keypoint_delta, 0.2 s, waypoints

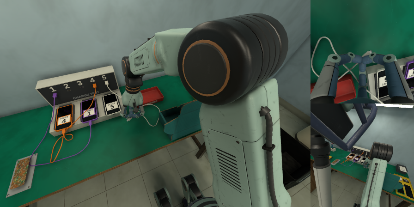R -114 499 361, -14 97 -20, -96 -9 26, 0, tips 0 -8 133, 6 3 130, -7 5 133. Base. Camera 558, 0 75 67, 100 0 0

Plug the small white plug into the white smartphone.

R494494480500502515496502529t500512491i488493490m515491486 B500500500
